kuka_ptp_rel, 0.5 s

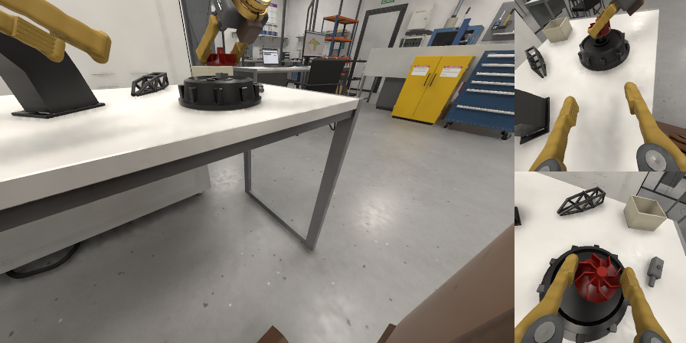R joints -56 121 -124 119 49 51 75, 569 -278 849, 80 4 -59, 5 -100 0, 70. L joints 118 32 63 117 59 18 54, 473 -37 853, 40 -75 -53, -88 -47 0, 76. Torso joints 175. Camera 155 -56 838, 66 -52 -54, -62 -78 1

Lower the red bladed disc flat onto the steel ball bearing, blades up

R: PTP_REL {A1 -2.33, A2 0.35, A3 -0.16, A4 -0.09, A5 -3.06, A6 -0.53, A7 2.13}
R: GRIP(59.6)
